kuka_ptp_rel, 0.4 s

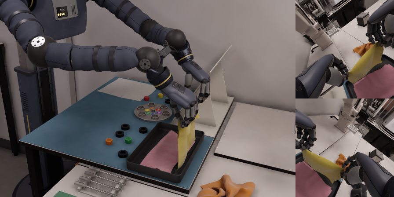R joints 65 20 -57 52 61 -55 8, 737 -133 197, -4 13 -99, 95 32 0, 1, tips 17 40 123, 21 65 125, 4 47 126, -12 51 122, -28 53 109. L joints 58 9 -55 66 26 -69 51, 695 26 189, 1 -14 -99, -100 -5 0, 0, tips 16 -41 122, 20 -56 124, 4 -55 124, -13 -53 122, -28 -54 109. Torso joints 770. Base. Camera 1140 -940 670, -50 76 -41, 83 56 2

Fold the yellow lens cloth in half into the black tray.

R: PTP_REL {A1 0.02, A2 -0.07, A3 0.02, A4 -0.16, A5 0.03, A6 0.04, A7 -0.10}
R: GRIP(0.0)
L: GRIP(0.5)
